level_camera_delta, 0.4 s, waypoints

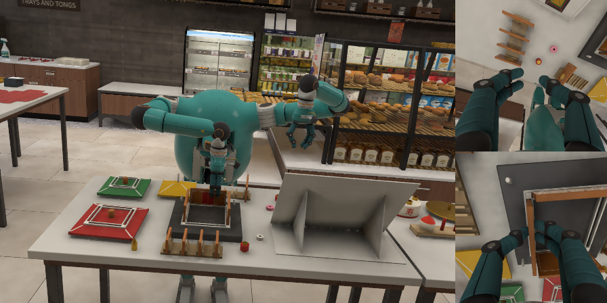R 2 595 1267, -1 100 -5, -1 -5 -100, 4, tips 0 -10 145, 12 10 147, -12 11 147. L 313 415 1379, 0 100 0, -95 0 -32, 24, tips 0 21 145, 12 -20 147, -12 -20 147. Base. Camera 678, 3 32 95, 100 -8 0

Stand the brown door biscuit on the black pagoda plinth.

R500486500500500500511t500493500i500507500m500507500 L500500500500500500501t500500500i500500500m500500500
